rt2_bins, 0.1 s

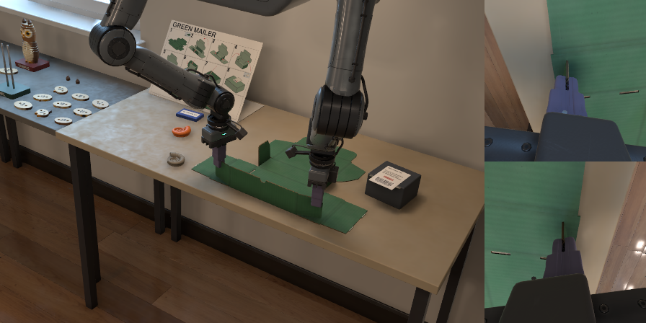R 159 -165 61, 4 0 -100, -96 -29 -4, 2. L 165 171 62, 4 0 -100, 95 -31 4, 2. Base. Camera -1133 -727 973, 73 46 -50, 55 -83 5

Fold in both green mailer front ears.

0 135 133 128 126 128 172 254 135 122 128 129 129 85 255 128 128 128
